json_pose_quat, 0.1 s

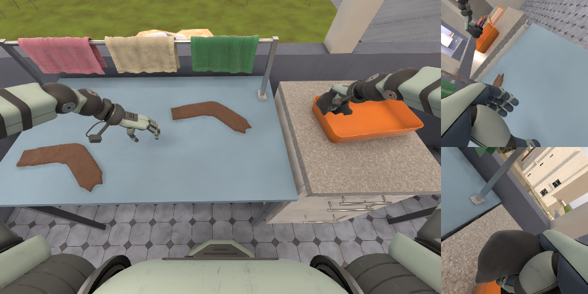R 618 -401 986, 5 0 -100, 100 0 5, 12, tips 12 23 104, 17 48 105, 3 46 105, -11 44 103. L 497 257 953, 0 0 -100, -23 97 0, 55, tips 12 -5 104, 18 -73 105, 3 -73 105, -10 -74 102. Base. Head 0 57. Camera 125 -1 1477, 54 0 -84, 0 -100 0
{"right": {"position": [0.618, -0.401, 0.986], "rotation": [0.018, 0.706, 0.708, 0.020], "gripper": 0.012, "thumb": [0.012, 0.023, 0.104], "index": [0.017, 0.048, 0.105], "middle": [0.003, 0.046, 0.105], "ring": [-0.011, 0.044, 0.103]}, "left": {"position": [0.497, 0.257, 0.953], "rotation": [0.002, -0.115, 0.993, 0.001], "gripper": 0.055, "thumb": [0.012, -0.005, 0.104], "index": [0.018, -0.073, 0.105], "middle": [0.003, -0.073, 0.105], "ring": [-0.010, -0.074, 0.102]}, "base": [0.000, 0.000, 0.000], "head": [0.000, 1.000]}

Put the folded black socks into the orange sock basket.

{"right": {"position": [0.628, -0.443, 0.985], "rotation": [0.020, 0.708, 0.706, 0.021], "gripper": 0.000, "thumb": [0.014, 0.037, 0.100], "index": [0.017, 0.038, 0.102], "middle": [0.004, 0.043, 0.103], "ring": [-0.011, 0.041, 0.102]}, "left": {"position": [0.497, 0.258, 0.953], "gripper": 0.056, "middle": [0.003, -0.074, 0.105], "ring": [-0.010, -0.073, 0.102]}}
